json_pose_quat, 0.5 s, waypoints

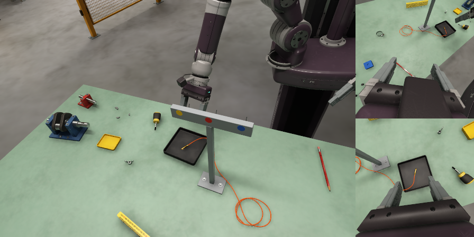R 298 -517 137, 46 -22 -86, -42 -91 1, 69. L 332 -43 227, 38 -64 -67, -86 -51 0, 94. Camera 874 -365 752, -65 -23 -72, -20 97 -13
{"right": {"position": [0.298, -0.517, 0.137], "rotation": [0.059, 0.942, -0.204, 0.259], "gripper": 0.069}, "left": {"position": [0.332, -0.043, 0.227], "rotation": [0.200, 0.795, -0.450, 0.353], "gripper": 0.094}}

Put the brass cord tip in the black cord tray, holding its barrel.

{"right": {"position": [0.293, -0.515, 0.145], "rotation": [0.060, 0.937, -0.205, 0.277]}, "left": {"position": [0.333, -0.043, 0.227], "rotation": [0.200, 0.795, -0.450, 0.354]}}
